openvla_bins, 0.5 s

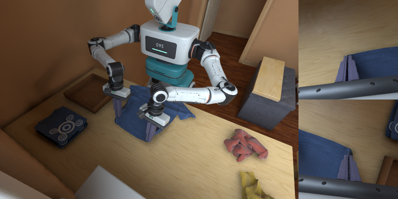R -169 75 827, -7 80 59, -92 -29 28, 4. L 0 184 729, -14 81 57, -80 -43 42, 3. Base. Camera 690, 0 -70 -71

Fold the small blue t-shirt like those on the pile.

107 146 103 111 127 139 3 126 141 108 115 117 129 3 128 128 128
